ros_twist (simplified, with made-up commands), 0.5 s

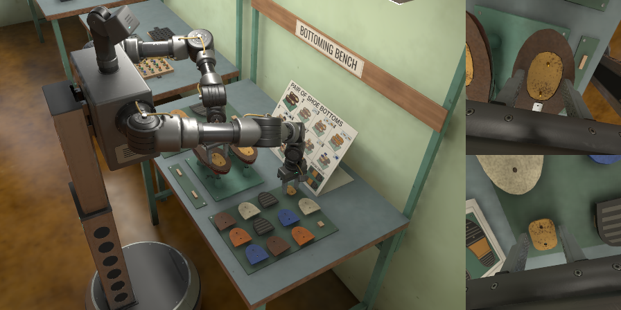R 617 -275 18, 0 0 -100, -100 -5 0, 46. L 376 -105 152, 0 0 -100, -100 -4 0, 58. Base. Camera -173 -1308 1315, 34 67 -66, 89 -46 0

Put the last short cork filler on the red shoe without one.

right_twist: {linear: {x: 0.000, y: 0.000, z: 0.000}, angular: {x: 0.00, y: 0.00, z: 0.00}}
right_gripper: {position: 0.036}
left_twist: {linear: {x: 0.003, y: -0.001, z: 0.001}, angular: {x: 0.00, y: 0.00, z: 0.00}}
left_gripper: {position: 0.098}
cmd_vel: {linear: {x: 0.000, y: 0.000}, angular: {z: 0.000}}
